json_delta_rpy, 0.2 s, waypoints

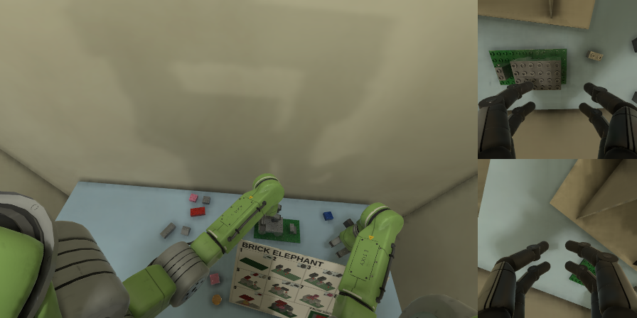R 357 -314 129, 0 0 -100, -56 83 0, 24, tips 18 -20 146, 18 20 146, -18 20 146, -18 -19 146. L 432 -23 115, 10 -1 -99, -2 100 -1, 76, tips 18 47 147, 18 -44 147, -18 -44 146, -18 44 147. Base. Camera 104 11 929, 57 10 -81, 17 -99 0

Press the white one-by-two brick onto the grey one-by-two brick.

{"right": {"position": {"x": -0.4, "y": 0.6, "z": 0.3}, "rotation": {"roll": -0.1, "pitch": 0.0, "yaw": 0.0}, "thumb": {"thumb_x": 0.0, "thumb_y": -0.4, "thumb_z": 0.0}, "index": {"index_x": 0.0, "index_y": 0.1, "index_z": -0.2}, "middle": {"middle_x": 0.0, "middle_y": -0.5, "middle_z": -0.1}, "ring": {"ring_x": 0.0, "ring_y": 0.5, "ring_z": 0.0}}, "left": {"position": {"x": -20.4, "y": 45.5, "z": -3.9}, "rotation": {"roll": 0.4, "pitch": 0.7, "yaw": -6.2}, "grip": 0.55, "thumb": {"thumb_x": 0.0, "thumb_y": -3.2, "thumb_z": 0.0}, "index": {"index_x": 0.0, "index_y": 2.5, "index_z": 0.0}, "middle": {"middle_x": 0.0, "middle_y": 2.0, "middle_z": 0.0}, "ring": {"ring_x": 0.0, "ring_y": -2.5, "ring_z": 0.0}}, "base": {"forward": 0.0, "left": 0.2, "turn_left": 0.0}}
